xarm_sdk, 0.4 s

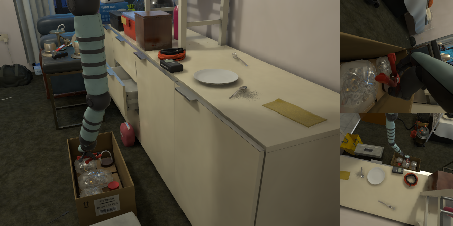R -32 282 248, 40 30 -87, -52 85 6, 42, tips 15 19 124, 23 76 126, 5 76 125, -12 43 55, -28 40 51. Base. Camera -130 -1235 1228, 31 84 -44, 94 -35 -1
arm.set_servo_cartesian([-32.5, 281.7, 248.4, 175.9, 29.6, -150.7])
arm.set_gripper_position(371)
arm.move_thumb(15.1, 19.0, 124.2)
arm.move_index(23.1, 75.6, 125.5)
arm.move_middle(5.0, 76.0, 125.5)
arm.move_ring(-11.8, 42.6, 55.4)
arm.move_little(-27.7, 39.9, 50.7)
base.move(0.0, 0.0, 0.0)

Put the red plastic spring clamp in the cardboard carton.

arm.set_servo_cartesian([-32.0, 281.4, 210.0, 175.9, 29.6, -150.7])
arm.set_gripper_position(238)
arm.move_thumb(19.1, 60.0, 109.2)
arm.move_index(21.1, 52.7, 119.5)
arm.move_middle(5.0, 54.2, 117.8)
arm.move_ring(-11.6, 42.4, 55.8)
arm.move_little(-27.4, 39.7, 51.0)
base.move(0.0, -0.1, 0.0)
